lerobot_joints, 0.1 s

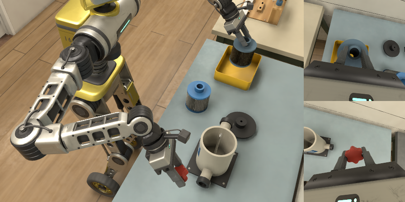R joints 95 86 -81 115 -108 73 -170, 470 -419 306, 60 -11 -79, 24 -92 31, 44. L joints 46 73 -48 112 -122 57 32, 520 337 198, 66 -9 -74, -14 -99 0, 39. Torso joints 448. Base. Camera 539 -800 1114, -23 57 -78, 93 38 0
{"right_j1.pos": 94.7, "right_j2.pos": 85.6, "right_j3.pos": -81.0, "right_j4.pos": 114.5, "right_j5.pos": -107.9, "right_j6.pos": 73.4, "right_j7.pos": -169.8, "right_grip.pos": 40, "left_j1.pos": 45.6, "left_j2.pos": 72.5, "left_j3.pos": -47.8, "left_j4.pos": 111.8, "left_j5.pos": -122.3, "left_j6.pos": 56.7, "left_j7.pos": 31.6, "left_grip.pos": 35, "t1.pos": 447.8, "forward.pos": 0.0, "left.pos": 0.0, "turn_left.pos": 0.0}

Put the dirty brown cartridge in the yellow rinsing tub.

{"right_j1.pos": 94.7, "right_j2.pos": 85.7, "right_j3.pos": -81.0, "right_j4.pos": 114.5, "right_j5.pos": -107.8, "right_j6.pos": 73.4, "right_j7.pos": -169.8, "right_grip.pos": 31, "left_j1.pos": 41.7, "left_j2.pos": 71.6, "left_j3.pos": -49.3, "left_j4.pos": 110.4, "left_j5.pos": -126.5, "left_j6.pos": 52.2, "left_j7.pos": 33.1, "left_grip.pos": 26, "t1.pos": 447.8, "forward.pos": -0.2, "left.pos": 0.0, "turn_left.pos": 0.0}
